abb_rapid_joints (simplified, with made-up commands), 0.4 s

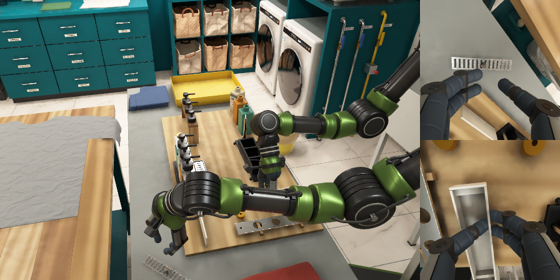R joints -23 25 75 41 -101 93, 545 51 53, 0 0 -100, 47 -88 0, 0, tips 0 -9 145, 12 6 147, -12 6 147. L joints 15 40 62 26 -59 136, 782 370 137, 19 6 -98, 92 -36 16, 21, tips 0 20 146, 12 -18 147, -12 -18 147. Torso joints 714. Base. Camera 543 856 835, 19 -79 -59, -97 -22 -1
T_ROB_R: MoveAbsJ [-22.7,25.3,75.2,40.9,-101.4,92.7], v10, fine, tool0;
T_ROB_R: g_MoveTo 0.0;
T_ROB_R: Set_thumb [0.0,-8.5,144.7];
T_ROB_R: Set_index [11.5,6.5,146.7];
T_ROB_R: Set_middle [-11.5,6.5,146.7];
T_ROB_L: MoveAbsJ [15.3,40.1,61.8,26.1,-59.2,136.4], v10, fine, tool0;
T_ROB_L: g_MoveTo 20.9;
T_ROB_L: Set_thumb [0.0,19.6,145.5];
T_ROB_L: Set_index [11.5,-18.4,146.7];
T_ROB_L: Set_middle [-11.5,-18.4,146.7];
Set_torso [714.3];
Set_base [0.0,0.0,0.0];

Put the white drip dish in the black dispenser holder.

T_ROB_R: MoveAbsJ [-21.4,19.6,93.1,42.2,-106.6,105.8], v200, fine, tool0;
T_ROB_R: g_MoveTo 0.2;
T_ROB_R: Set_thumb [0.0,3.1,139.0];
T_ROB_R: Set_index [11.5,-3.4,142.7];
T_ROB_R: Set_middle [-11.5,-3.1,142.5];
T_ROB_L: MoveAbsJ [15.3,40.0,62.0,26.0,-59.3,136.5], v10, fine, tool0;
T_ROB_L: g_MoveTo 21.4;
T_ROB_L: Set_thumb [0.0,19.9,145.6];
T_ROB_L: Set_index [11.5,-18.7,146.8];
T_ROB_L: Set_middle [-11.5,-18.7,146.8];
Set_base [0.0,0.1,0.0];
